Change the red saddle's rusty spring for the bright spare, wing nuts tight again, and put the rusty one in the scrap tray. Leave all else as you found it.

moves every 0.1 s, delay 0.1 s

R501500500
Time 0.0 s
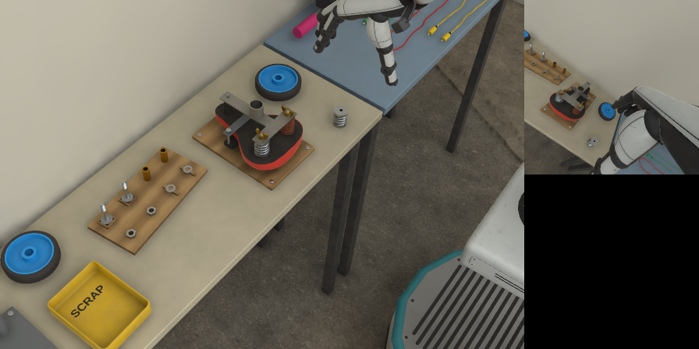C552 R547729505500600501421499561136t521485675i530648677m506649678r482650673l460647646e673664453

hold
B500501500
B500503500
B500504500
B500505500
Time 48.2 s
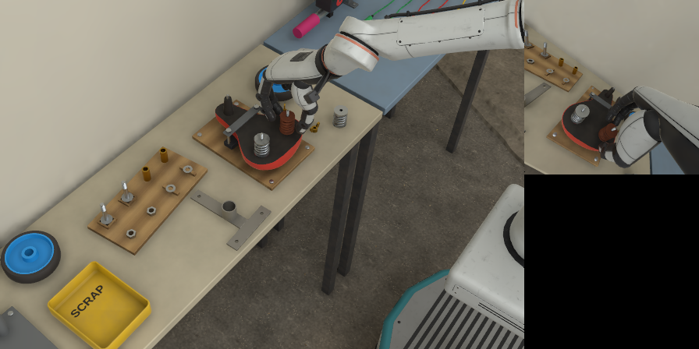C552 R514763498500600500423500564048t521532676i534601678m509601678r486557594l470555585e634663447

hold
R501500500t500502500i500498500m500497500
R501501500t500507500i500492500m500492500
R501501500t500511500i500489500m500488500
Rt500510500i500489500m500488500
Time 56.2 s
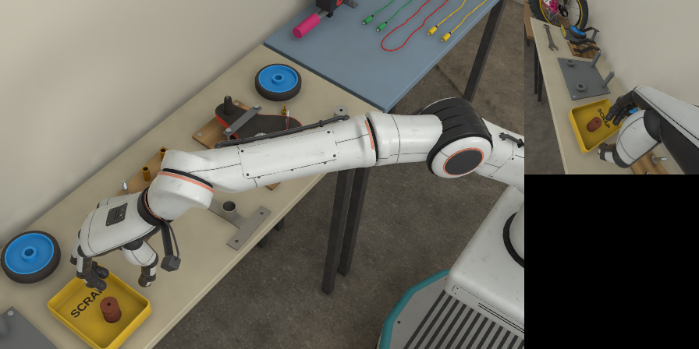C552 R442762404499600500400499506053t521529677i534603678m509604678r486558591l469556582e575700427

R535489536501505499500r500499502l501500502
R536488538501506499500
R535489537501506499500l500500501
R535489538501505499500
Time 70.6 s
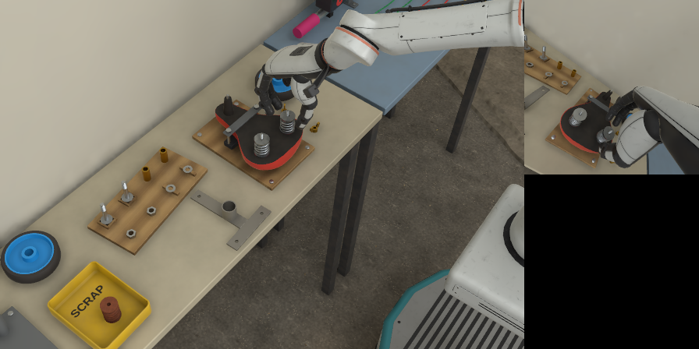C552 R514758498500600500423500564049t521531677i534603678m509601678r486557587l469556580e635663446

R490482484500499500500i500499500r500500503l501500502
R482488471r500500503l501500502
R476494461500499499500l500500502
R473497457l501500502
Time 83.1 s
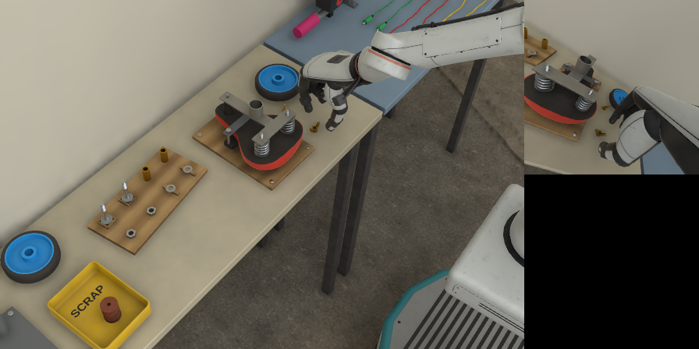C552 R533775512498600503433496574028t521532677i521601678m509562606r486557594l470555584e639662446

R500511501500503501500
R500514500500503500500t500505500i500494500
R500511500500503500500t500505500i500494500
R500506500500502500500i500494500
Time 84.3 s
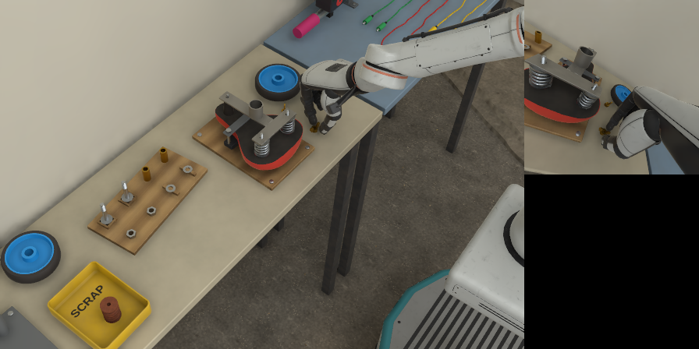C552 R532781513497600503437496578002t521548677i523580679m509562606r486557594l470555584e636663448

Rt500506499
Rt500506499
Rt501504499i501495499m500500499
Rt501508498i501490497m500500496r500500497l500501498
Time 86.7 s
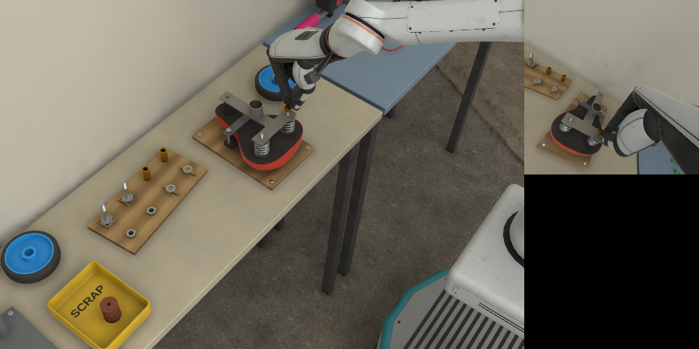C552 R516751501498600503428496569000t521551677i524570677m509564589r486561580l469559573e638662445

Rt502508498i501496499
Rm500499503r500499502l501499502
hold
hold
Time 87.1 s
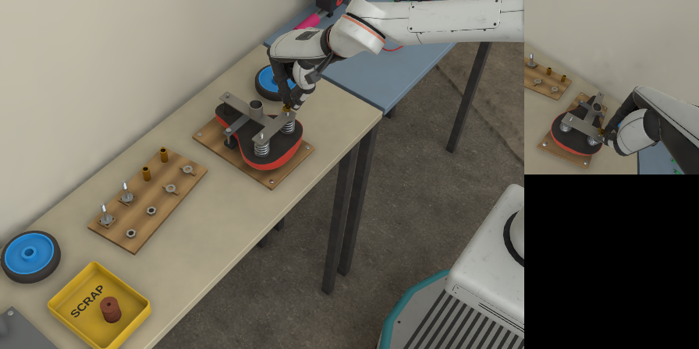C552 R516751501497600503428496569000t522553677i524573678m509563591r486560581l469559574e638662445

R502500501
R502501502
R501502503
R501503503
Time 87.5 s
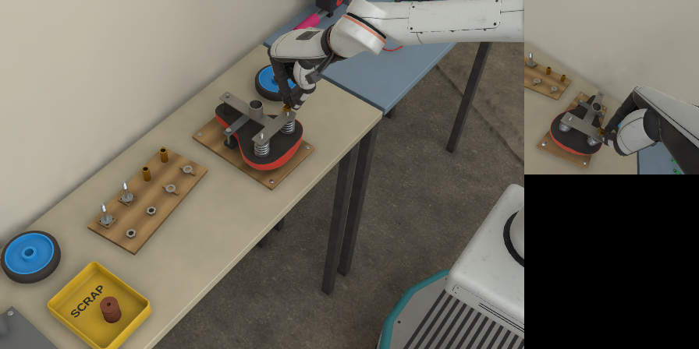C552 R516751501497600503428496569000t522553677i524573678m509563592r486560582l469558575e638662445

R501503502
R501502501
R501502501
R501503500
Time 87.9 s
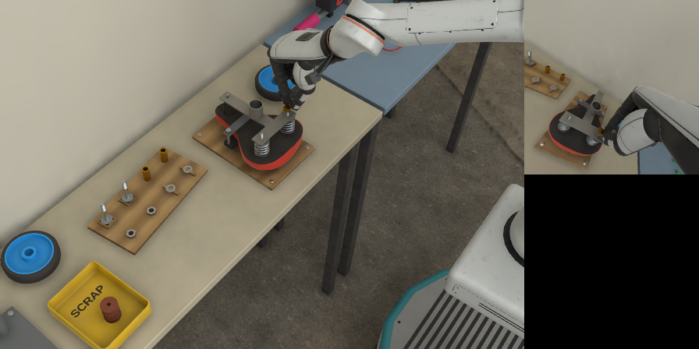C552 R516753502497600503428496569000t522553677i524573678m509563592r486560582l469558575e638663445

R501503500
R501502500
R501501500
hold
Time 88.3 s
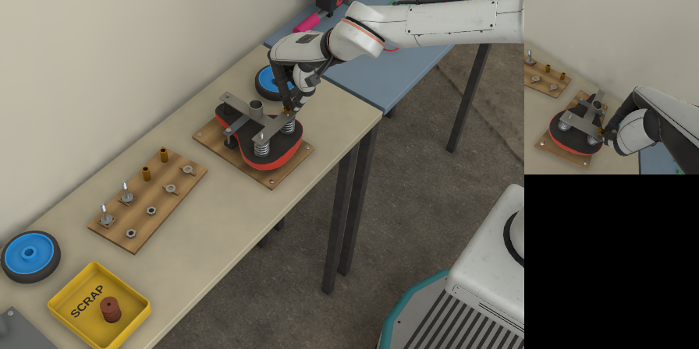C552 R516754502497600503428496569000t522553677i524573678m509563592r486560582l469558575e637663446

hold
hold
R500500498500501500500t501505499i500496499
R500500496500502500500t500502500i500499500
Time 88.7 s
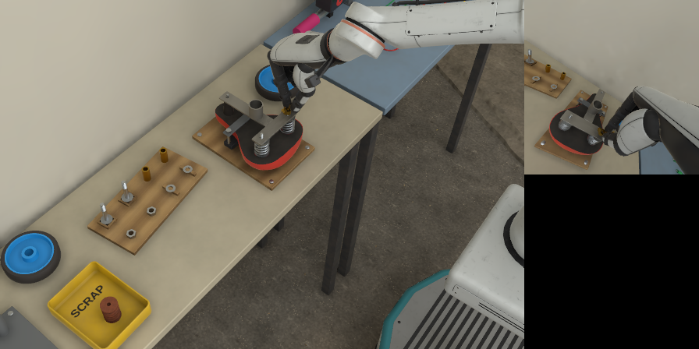C552 R516754502497600503428496569000t522553677i524573678m509563592r486560582l469558575e637663446

R501500495500503500500t501500500i500501500
R502500495500503500500t501499500i500501500
R504500496499503499500t501497500i500501500
R507500497499503499500t500496500
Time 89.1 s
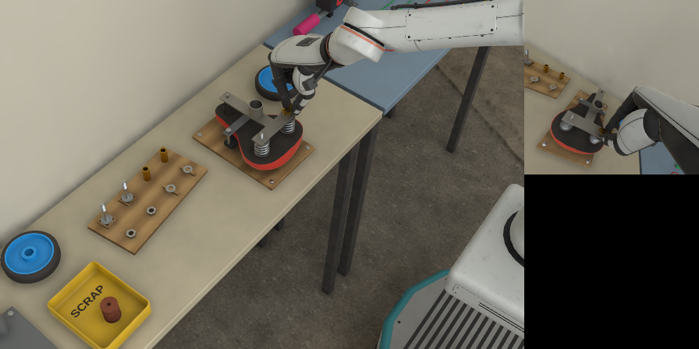C552 R516754501497600503431496572000t521552677i523577679m509563592r486560582l469558575e637663445

R508500496499503499500t500494500i500503499m500500502r500499502l500499502
R509500495499503499500t500490500i498514499m500501505l500500504
R508500495499503500500t500486500i498520497m500501506r500499503l500499505
R508499494499503500500t500484500i499523495m500501505r500499503l500500504
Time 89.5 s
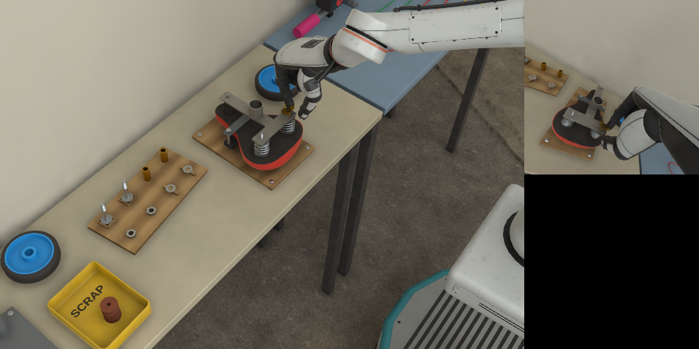C552 R519754499499600502434498575011t521543677i522588679m509563596r486559584l469558577e639662445

R508499494499503499500t500488500i500513499
R507499494500503499500t500495500i500503501m500500503r500500503l500500502
R506499494500503499500t500501500i500497502m500498506r500500503l500500502
R506499492499503499500t500502500i500496501r500500503l501500502
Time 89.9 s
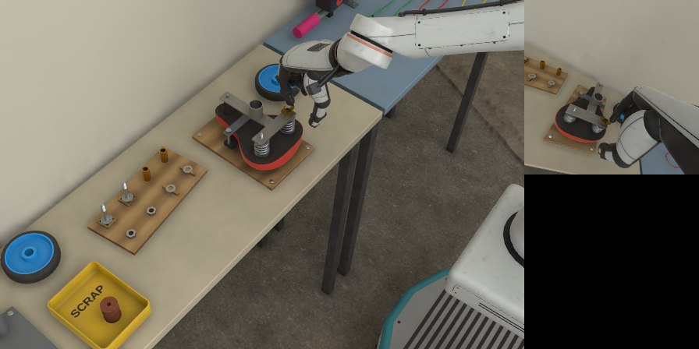C552 R522754496499600501438498578032t521530677i521604677m509564601r486558588l469557581e642662444

R505499492499502499500m499500502r500500503
R504500492499502499500m500500501r500500503l501499501
R502500488i500497500m500500501r500500503l500499501
R499500485i500496500r500499502l500499501
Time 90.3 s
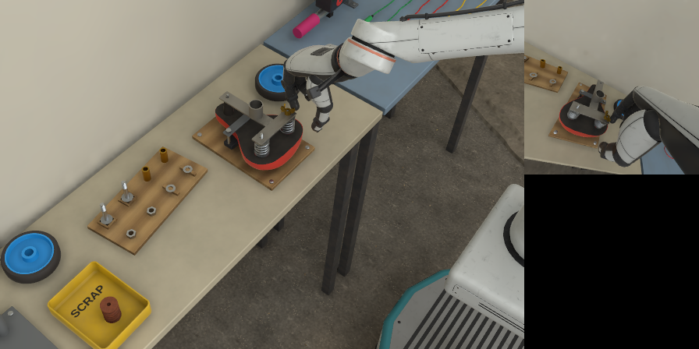C552 R524754493500600500441500580029t521532677i521603678m509562605r486558592l469557583e643662443

R490499485500500500500l501499501
R481500489l501499501
R479501502
R483501515
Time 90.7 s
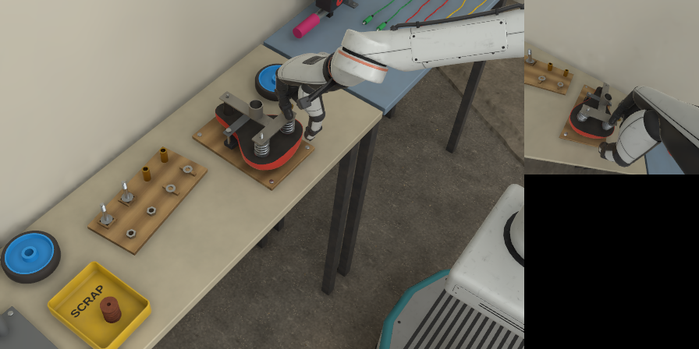C552 R518754487500600500441500581027t521532677i521599678m509562605r486557593l470555584e640662443

R496500523i500501500
R510499523i500502500
R520498513
R523499501i499502500
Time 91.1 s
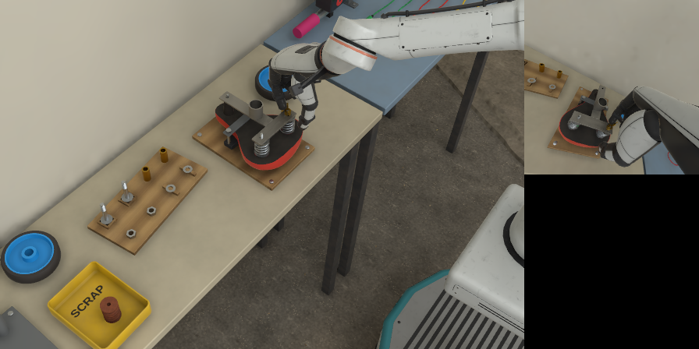C552 R518754496501600500440501580028t521532677i522600678m509562606r486557594l470555584e636663445

R517499493
R510499491
R504499493
Ri500498499
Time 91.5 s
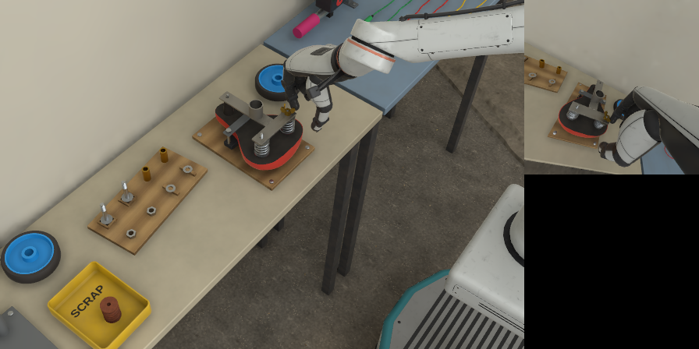C552 R524754493500600500441500580029t521532677i521603678m509562606r486557594l470555584e643662443

R501500499
Ri500498499
Ri500498500
Ri500498500
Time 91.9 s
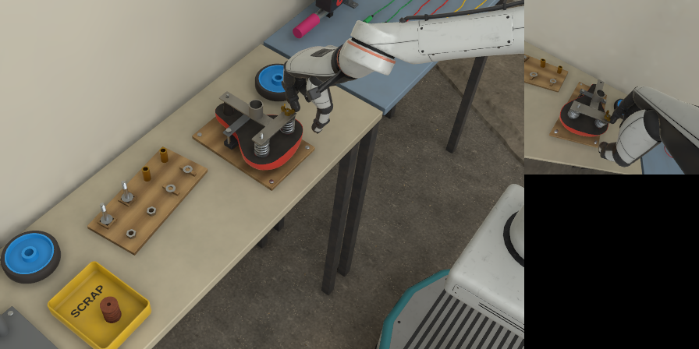C552 R524754493500600500441500581029t521532677i521602678m509562606r486557594l470555584e643662443

hold
hold
R501499494500499500500i500497500
R500498488500497500500
R492498486500496500500
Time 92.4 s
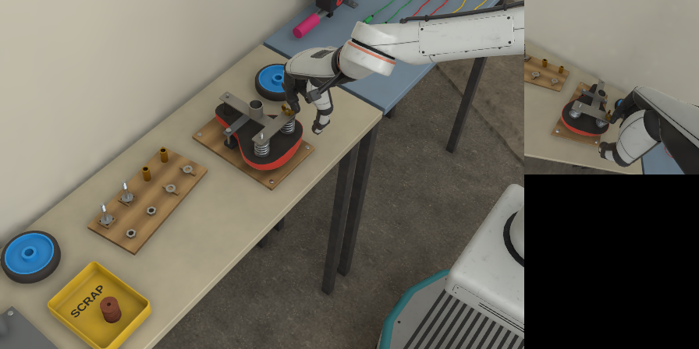C552 R524754491500600500440500580028t521532677i521601678m509562606r486557594l470555584e643662443

R484499489500496500500
R481500501500495500500
R483500514499495501500
R494500522499496501500i500502500
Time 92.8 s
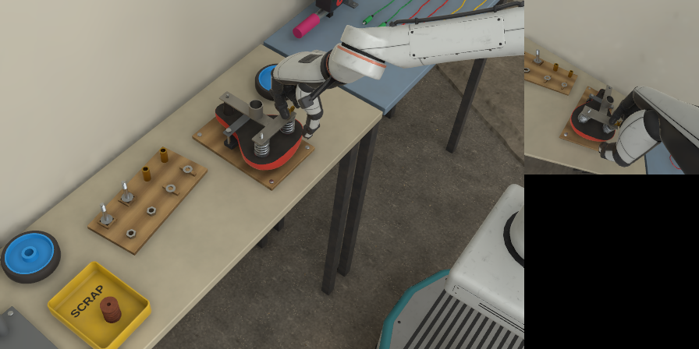C552 R517754489501600501435500576027t521532677i521598678m509562605r486557594l470555584e640662444

R506500523500495501500
R518499517500495501500i500503501
R525498506500496501500
R523499493500496501500i499501500
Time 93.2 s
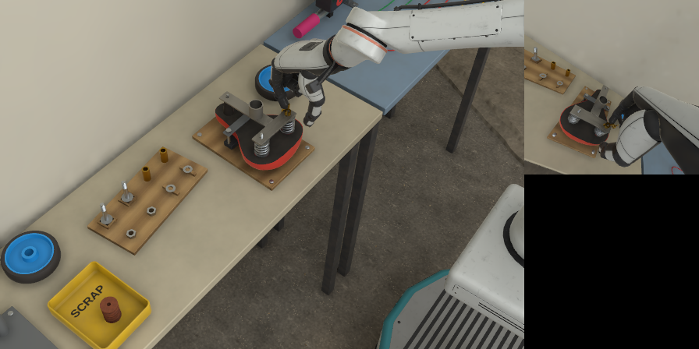C552 R520754497501600500429501571028t521532677i522602678m509562606r486557594l470555584e639662445

R515499482500496500500
R501500479500496500500
R489499483500495500500
R481500494500495499500i501498500
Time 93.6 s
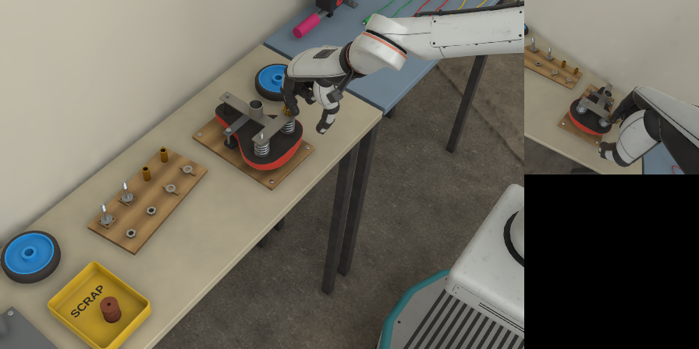C552 R524754490499600500425499566029t521532677i521602678m509562606r486557594l470555584e647662442

R479500506500495499500
R487501518499495500500
R498500525499496501500
R512499522500496501500i499501500
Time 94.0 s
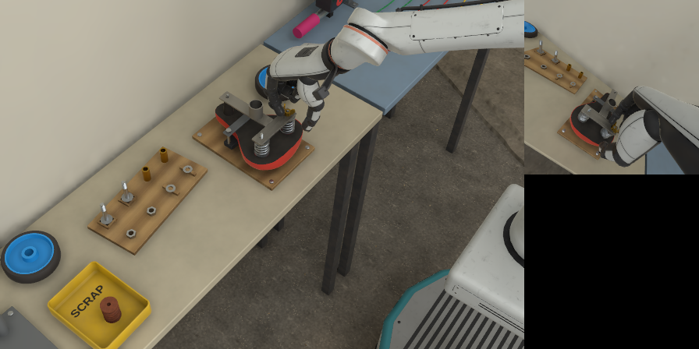C552 R517755493501600500420501560027t521532677i522600678m509562606r486557594l470555584e640662444

R522498513500496501500i499502500
R525498500500496501500
R520499488500495501500
R508500480500495500500
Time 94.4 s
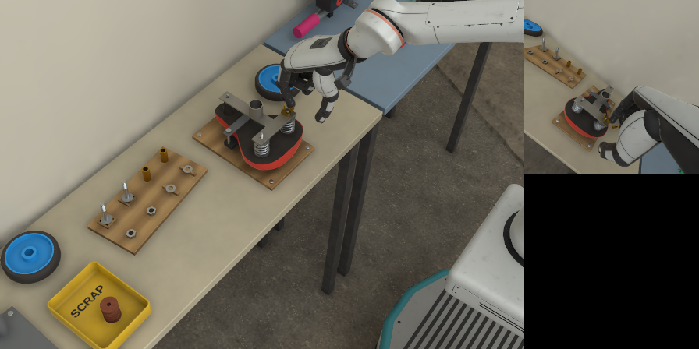C552 R525754497500600500416500555029t521532677i521603678m509562606r486557594l470555584e644662443

R496500479500496500500i500497500
R484500487500496500500
R478500499500495499500
R482500513499495499500
